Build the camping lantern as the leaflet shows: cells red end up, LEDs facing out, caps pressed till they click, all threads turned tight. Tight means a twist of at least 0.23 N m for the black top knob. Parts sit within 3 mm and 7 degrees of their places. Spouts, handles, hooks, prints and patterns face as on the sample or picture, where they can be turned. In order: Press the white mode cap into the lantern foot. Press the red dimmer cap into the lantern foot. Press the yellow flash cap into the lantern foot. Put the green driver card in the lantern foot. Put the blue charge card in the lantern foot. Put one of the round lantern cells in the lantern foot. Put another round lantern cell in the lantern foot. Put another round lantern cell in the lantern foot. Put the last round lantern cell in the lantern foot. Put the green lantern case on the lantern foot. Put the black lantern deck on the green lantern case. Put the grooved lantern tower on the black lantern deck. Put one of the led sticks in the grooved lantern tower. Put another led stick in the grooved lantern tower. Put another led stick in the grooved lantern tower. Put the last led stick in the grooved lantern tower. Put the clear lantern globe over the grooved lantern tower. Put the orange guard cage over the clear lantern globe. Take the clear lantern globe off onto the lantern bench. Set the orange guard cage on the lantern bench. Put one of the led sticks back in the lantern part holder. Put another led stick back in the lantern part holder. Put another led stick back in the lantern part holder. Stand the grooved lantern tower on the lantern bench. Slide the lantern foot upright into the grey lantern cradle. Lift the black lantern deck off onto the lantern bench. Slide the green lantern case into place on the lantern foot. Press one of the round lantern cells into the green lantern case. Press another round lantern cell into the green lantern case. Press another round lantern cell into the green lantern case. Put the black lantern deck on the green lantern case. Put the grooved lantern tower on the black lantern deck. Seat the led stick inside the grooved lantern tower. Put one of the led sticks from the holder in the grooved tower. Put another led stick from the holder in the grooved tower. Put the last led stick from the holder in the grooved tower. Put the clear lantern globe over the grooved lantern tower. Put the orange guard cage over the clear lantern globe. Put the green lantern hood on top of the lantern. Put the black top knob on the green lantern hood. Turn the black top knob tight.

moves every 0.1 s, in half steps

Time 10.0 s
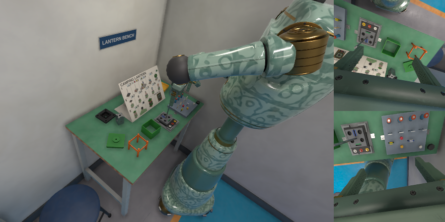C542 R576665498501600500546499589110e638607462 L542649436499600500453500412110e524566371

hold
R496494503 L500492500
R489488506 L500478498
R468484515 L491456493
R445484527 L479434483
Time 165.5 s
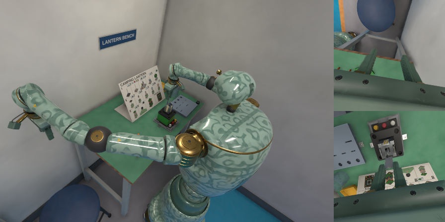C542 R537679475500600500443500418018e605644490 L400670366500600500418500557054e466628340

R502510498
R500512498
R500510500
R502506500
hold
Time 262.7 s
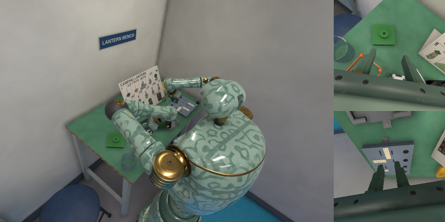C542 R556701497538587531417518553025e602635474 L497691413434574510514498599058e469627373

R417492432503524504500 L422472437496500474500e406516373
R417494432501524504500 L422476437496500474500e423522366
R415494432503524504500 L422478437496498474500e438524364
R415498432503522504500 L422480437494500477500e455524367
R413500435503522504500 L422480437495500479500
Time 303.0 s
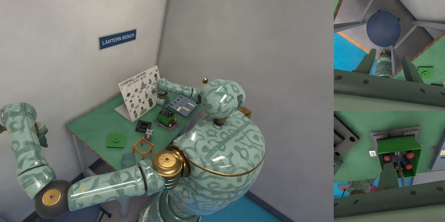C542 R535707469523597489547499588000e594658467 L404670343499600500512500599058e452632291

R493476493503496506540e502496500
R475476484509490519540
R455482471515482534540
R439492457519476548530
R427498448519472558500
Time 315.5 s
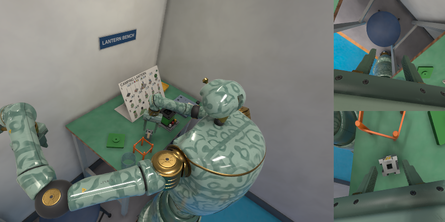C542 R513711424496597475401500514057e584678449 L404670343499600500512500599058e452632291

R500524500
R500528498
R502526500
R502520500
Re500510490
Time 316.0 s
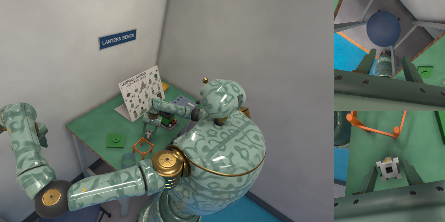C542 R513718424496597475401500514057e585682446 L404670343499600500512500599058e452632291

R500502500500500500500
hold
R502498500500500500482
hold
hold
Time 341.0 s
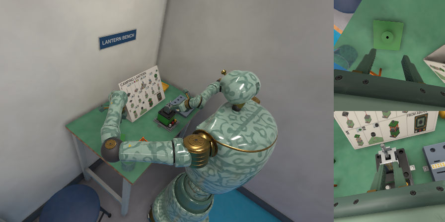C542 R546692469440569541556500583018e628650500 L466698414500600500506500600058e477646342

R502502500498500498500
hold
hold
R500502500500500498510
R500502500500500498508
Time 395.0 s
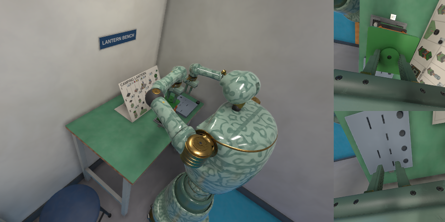C542 R581698528500600501418499557026e649641503 L542680471499600501418499557041e510627406

L500514498
L500520498
L500522498
L502520498
L502514500
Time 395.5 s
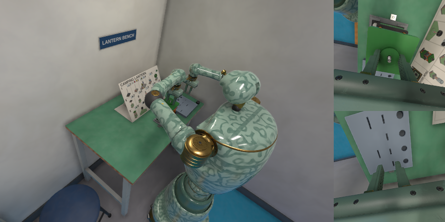C542 R581698528500600501418499557026e649641503 L542685471499600501418499557041e510631406

L500506500
hold
hold
hold
L500502498500500500513
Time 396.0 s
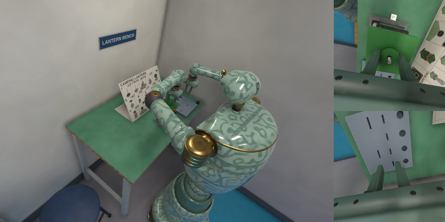C542 R581698528500600501418499557026e649641503 L542686471499600500418499557041e510631406

hold
hold
hold
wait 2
R502498498500510500500 L502484500
R502496498500522500500 L502470500
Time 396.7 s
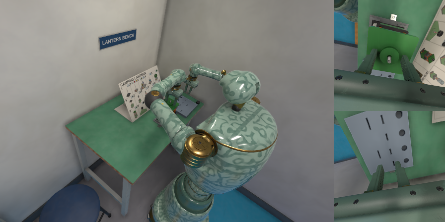C542 R581697528500600501421499561026e649641503 L542684471499600500418499557054e510631406

R500496500500540500500 L500460498
R500496500500556500500 L495458493
R500496498500566500500 L476464475
R500496498500570500500 L458478454
R500498498500570500500 L442486436
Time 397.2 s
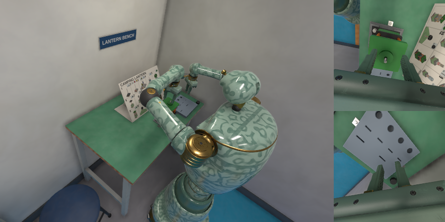C542 R581697528500600501466499594026e649639503 L536676464499600501418499557054e504625401

R500498500500570500500 L430490426
R502498500500572500500 L425492421e432502424
R500498500500572500500 L425496421e437508419
R502500498500570500500 L427500420
R500498498500570500500 L425502419
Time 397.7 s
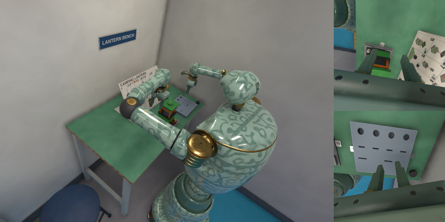C542 R581697528500600501532499595026e649637503 L515675444499600501418499557054e486625380

R500498500500570500500 L425506419
R500498500500570500500 L427510418
R502500500500572500500 L427512420
R502500498500572500500 L427516422
R502500498500572500500 L427522422
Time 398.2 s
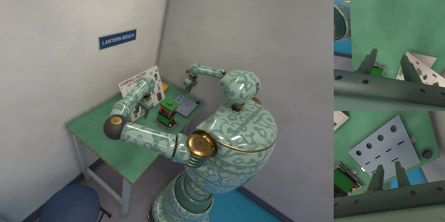C542 R581697528500600501584500554026e649635503 L495678423499600501418499557054e477628355

R500498500500570500500 L428528424
R500500500500570500500 L430536426
R500500500500570500500 L437546431
R502500500500568500500 L446558441
R502502500500562500500 L459564456
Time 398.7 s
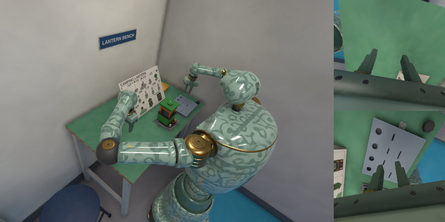C542 R581697528500600501600501492026e649633503 L478691405499600500418499557054e476636333

R500504500500548500500 L478554475
R500502500500530500500 L493536491500500500500
R502500500500514500500 L500518498
hold
hold
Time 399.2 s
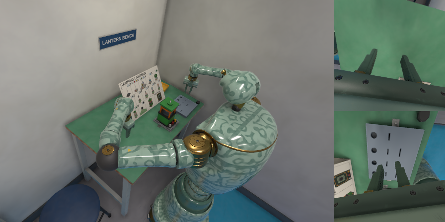C542 R581697528500600501596501473026e649632503 L476698403500600500418500557054e477640330

L500498500
B500501499
B496506489
B491516471
B486525455
B484529449
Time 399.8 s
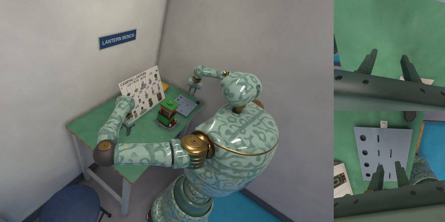C542 R591698523500600501594500465026e657632493 L477698407499600500422500563054e472640334

B485527453
B489520465
B495509484
hold
R501502504500500500500
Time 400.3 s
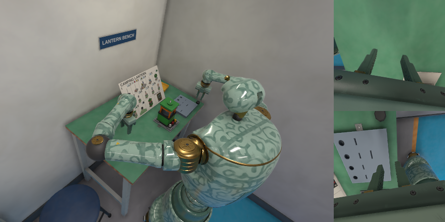C542 R604697514500600501590501456026e666632478 L478698410500600500429499571054e466640339

hold
hold
R505502509500500500520
R512510524
R523520543
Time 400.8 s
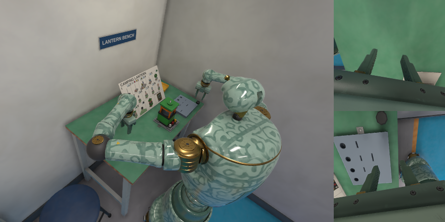C542 R605699517500600501590501456046e666633478 L478698410500600500429499571054e466640339

R532530560
R535540571
R538552573
R532564564
R526570551
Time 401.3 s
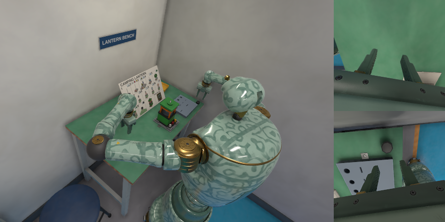C542 R614711535500600500590500456046e658640479 L478698410500600500429499571054e466640338

R515562530
R506548513
R503530504
R502516500
hold
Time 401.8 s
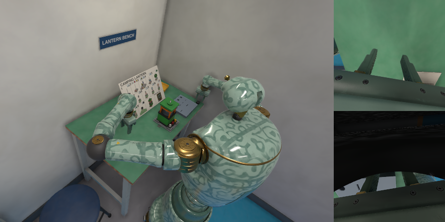C542 R617723539500600501590500456046e653647479 L478698410500600500429499571054e466640339

hold
hold
R500510500
R500522500502498500500
R498526500
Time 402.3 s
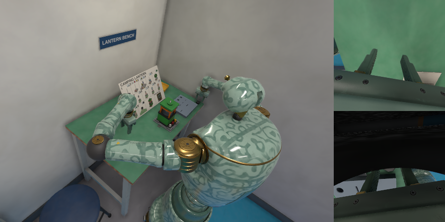C542 R616725539500600501590500457046e652648479 L478698410500600500429499571054e466640339

R500524500
R500514500
hold
hold
R502498498500500500481
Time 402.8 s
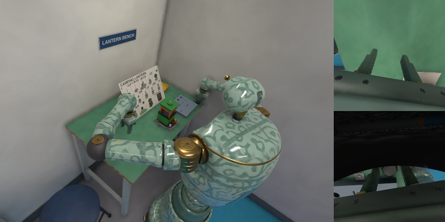C542 R616729539501600502590500457046e650650479 L478698410500600500429499571054e466640339

hold
R500498500
hold
hold
R500500500500500500493
R500500500500500500504
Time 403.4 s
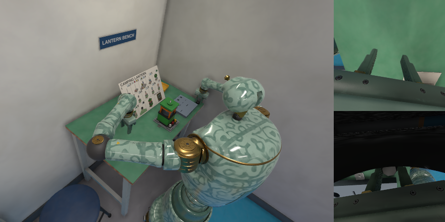C542 R616729539501600502590500457032e650650479 L478698410500600500429499571054e466640339

hold
hold
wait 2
R502484498
R502466498
R497438496500496502500
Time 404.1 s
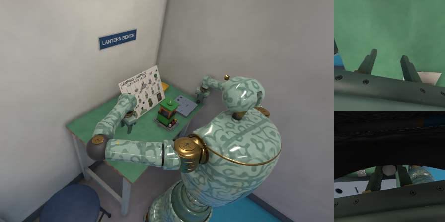C542 R616725539501600502590500457032e652648479 L478698410500600500429500571054e466640339

R493414493500494500500e529452506
R488400486500490500500e527444506
R481396479498486500500
R471396470498480500500
R464402463500472498500
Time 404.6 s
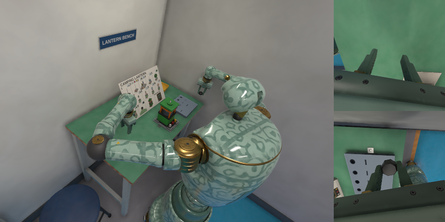C542 R610697534500600502596501470032e659635480 L478698410500600500429500571054e466640339

R455410456500466498500
R445420448498462500500
R438430441498456500500
R434438437500452498500
R429448432500448498500
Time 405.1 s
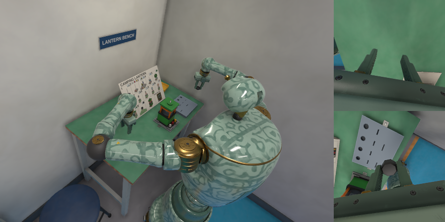C542 R596679521500600503600500505032e657627480 L478698410500600500429500571054e466640339

R424458429498446500500
R422466427498446500500
R422472427498446500500
R422478425500444500500
R422486425500442500500
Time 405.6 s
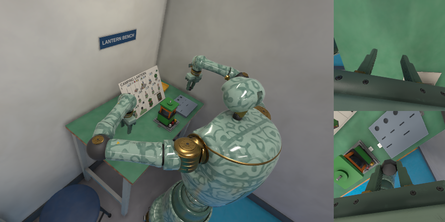C542 R572670499499600502581499559032e645623481 L478698410500600500429499571054e466640339

R419492423500442500500
R420498425500444500500
R422502425498444500500
R422506427498444500500
R429512432500450502500
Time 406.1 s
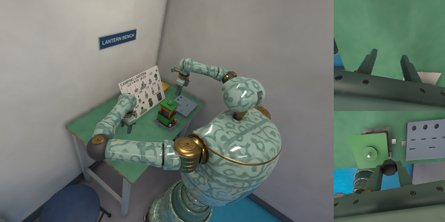C542 R550670479499600501539499592032e624624479 L478698410500600500429499571054e466640339

R441516442500458502500
R459520460500470500500
R476522477500482500500
R490516489
R497512496
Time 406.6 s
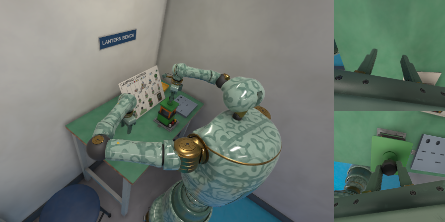C542 R542675471499600501521499598032e614628476 L478698410500600500429499571054e466640339

R502506500
hold
hold
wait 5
R500504502
R500508502
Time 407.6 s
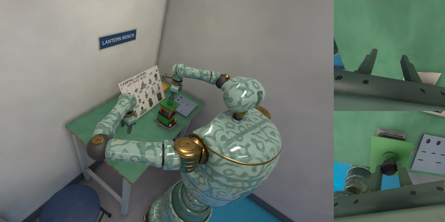C542 R542676472499600501521499598032e614629476 L478698410500600500429499571054e466640339

R500512500
R500512498
hold
R502500500
hold
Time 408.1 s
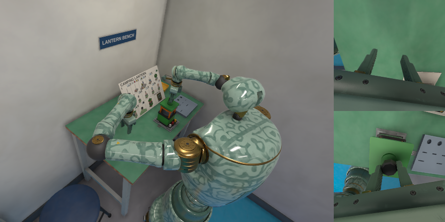C542 R542679472499600501521499598032e614630476 L478698410500600500429499571054e466640339

hold
R500506498
R500512498500500502500
R502512500
R502510500
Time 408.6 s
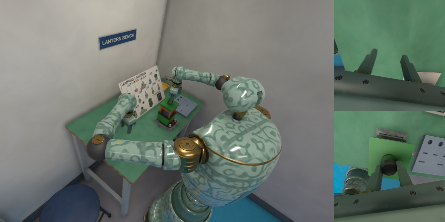C542 R542681472498600501521499598032e615632476 L478698410500600500429499571054e466640339

hold
hold
hold
hold
hold
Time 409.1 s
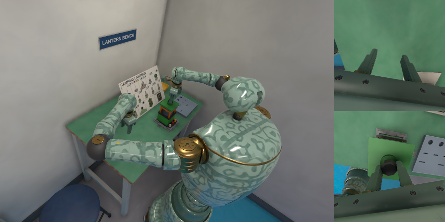C542 R542681472498600501521499598032e615632476 L478698410500600500429499571054e466640339

hold
hold
hold
hold
hold
